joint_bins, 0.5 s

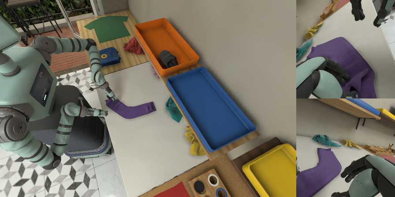R joints 9 22 -60 134 -8 -106 130, 339 -46 851, 45 37 -81, 84 -49 24, 32, tips 13 17 105, 18 62 105, 3 62 105. L joints 48 51 -69 124 51 -71 72, 371 76 798, -11 -3 -99, -80 60 7, 26, tips 13 -22 104, 18 -61 105, 4 -62 105. Torso joints 244. Base. Camera 586 -464 1696, 6 50 -86, 100 -10 1

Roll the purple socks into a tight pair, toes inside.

128 128 128 128 128 128 128 104 128 128 128 128 128 128 128 128 128 103 131 135 133 77 152 129 87 128 130 128 128 128 128 128 130 128 128 128 128 128
